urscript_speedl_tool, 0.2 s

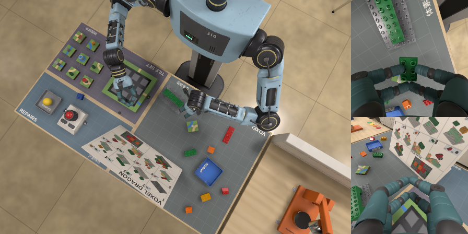R -227 950 217, 21 59 -78, -96 0 -26, 0, tips 19 -7 130, 19 6 131, -19 6 130, -19 -7 130. L 79 1019 195, 0 100 1, 87 0 50, 16, tips 19 16 109, 19 -16 109, -19 -6 109, -19 5 109. Base. Camera 1115, -1 99 15, 100 1 0

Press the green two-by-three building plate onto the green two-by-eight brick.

speedl(in_tool([-0.001, 0.001, -0.001, 0.00, 0.00, 0.00]), a=5) # right
rq_move(254) # right
set_thumb([0.000, 0.000, 0.000]) # right
set_index([0.000, 0.000, 0.000]) # right
set_middle([0.000, 0.000, 0.000]) # right
set_ring([0.000, 0.000, 0.000]) # right
speedl(in_tool([0.109, -0.046, 0.056, 0.00, -0.02, -0.68]), a=5) # left
rq_move(253) # left
set_thumb([0.000, 0.000, 0.000]) # left
set_index([0.000, 0.000, 0.000]) # left
set_middle([0.000, 0.000, 0.000]) # left
set_ring([0.000, 0.000, 0.000]) # left
set_base([0.000, 0.000, 0.00])
